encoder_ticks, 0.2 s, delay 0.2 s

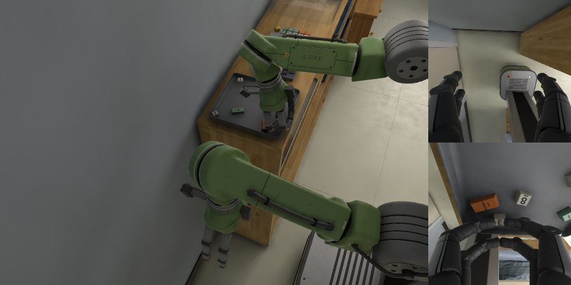R joints -14 -20 83 31 125 144 -138, 408 -107 15, -31 -3 -95, 10 -100 0, 12, tips 18 -13 131, 18 15 130, -18 6 130, -18 -7 130. L joints 7 -32 72 74 119 149 -159, 419 242 63, 0 0 -100, 0 -100 0, 126, tips 18 74 147, 18 -74 147, -18 -74 147, -18 74 147. Torso joints 760. Base. Camera 284 452 749, 31 -48 -82, -90 -43 -9
1892,1821,2988,2397,3475,3688,473,12,18,-13,131,18,15,130,-18,6,130,-18,-7,130,2133,1683,2864,2886,3398,3748,241,126,18,74,147,18,-74,147,-18,-74,147,-18,74,147,760,0,0,2048

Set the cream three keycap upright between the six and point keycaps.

1896,1817,2996,2400,3471,3703,488,0,18,-10,130,18,10,129,-18,4,129,-18,-4,129,2133,1683,2863,2886,3398,3748,241,126,18,74,147,18,-74,147,-18,-74,147,-18,74,147,760,0,0,2048
